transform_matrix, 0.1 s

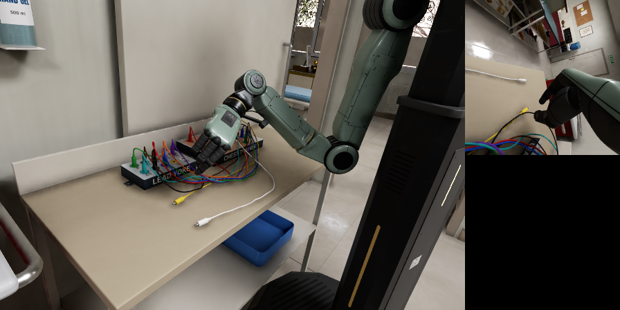R 202 450 103, 25 47 -85, -82 57 8, 8, tips 19 37 149, 21 75 150, 8 53 89, -13 49 80. Base. Camera -378 748 424, 76 -51 -40, -52 -85 9
matrix: -0.520 -0.818 0.246 0.202 -0.671 0.570 0.474 0.450 -0.528 0.081 -0.845 0.103; gripper: 0.008; thumb: 0.019 0.037 0.149; index: 0.021 0.075 0.150; middle: 0.008 0.053 0.089; ring: -0.013 0.049 0.080
base: 0.000 0.000 0.000

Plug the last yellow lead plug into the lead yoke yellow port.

matrix: -0.328 -0.933 0.152 0.187 -0.718 0.350 0.602 0.455 -0.614 0.088 -0.784 0.092; thumb: 0.019 0.036 0.149; ring: -0.013 0.048 0.080
